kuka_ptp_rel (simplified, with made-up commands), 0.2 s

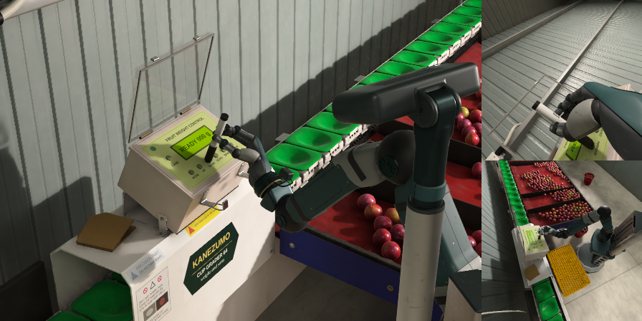R joints -31 24 114 -77 100, 584 354 214, 24 84 49, 91 -36 18, 11, tips 16 34 124, 22 60 125, 4 60 124. Torso joints 460. Camera -942 616 973, 87 -17 -47, -21 -98 -2

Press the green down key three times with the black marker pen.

PTP_REL {A1 0.03, A2 -0.09, A3 0.00, A4 0.00, A5 0.01}
GRIP(0.0)
